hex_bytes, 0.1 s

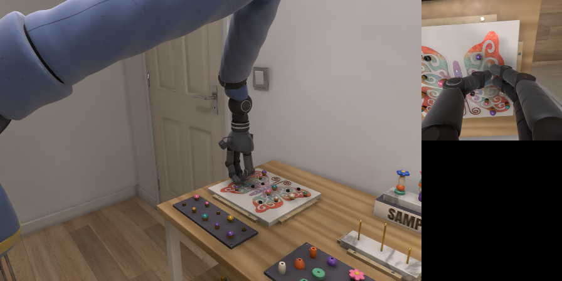R 87 469 974, 0 100 1, -52 -1 85, 0, tips 0 -12 176, 15 4 177, -15 11 178. Camera 512, -1 32 95, 100 4 0

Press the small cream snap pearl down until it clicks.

7FD7FE7AA800800800FF28007E780C80080080080082880E
